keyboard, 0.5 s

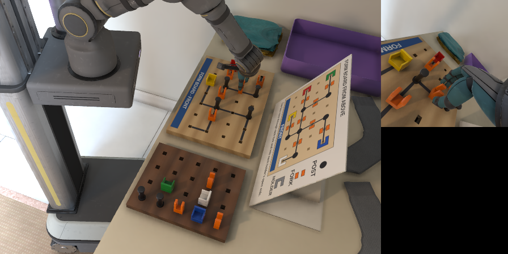R 221 752 856, 0 100 2, 36 -2 93, 34, tips 13 16 104, 18 62 105, 3 63 105. Base. Camera 1573, 4 76 65, 100 -6 0

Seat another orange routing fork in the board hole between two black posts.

> a14 r38 s44
